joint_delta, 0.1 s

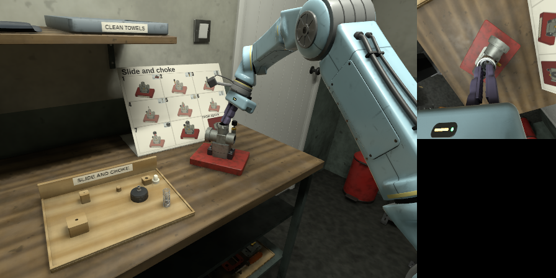R joints 18 45 -10 70 8 85 42, 657 -172 149, 13 38 -91, 97 -24 4, 6. Torso joints 509. Base. Camera 126 350 420, 69 -59 -42, -63 -77 6

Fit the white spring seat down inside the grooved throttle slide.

R495495499506499497502502
